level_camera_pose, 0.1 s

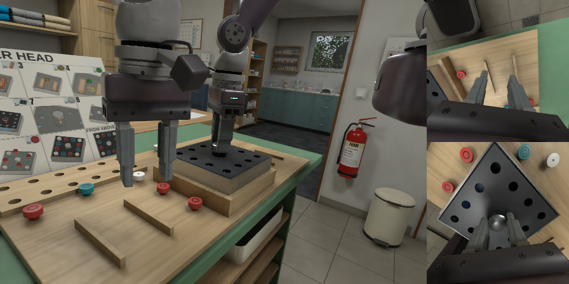R 30 156 516, -1 100 0, -28 0 96, 35. L -75 135 293, 1 100 1, -87 1 -49, 39. Base. Camera 262, 3 28 96, 100 -9 0
R507539379499600500472500596035 L481534323501600501413501451039 B500500500

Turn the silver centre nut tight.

R507539379499600500472500596050
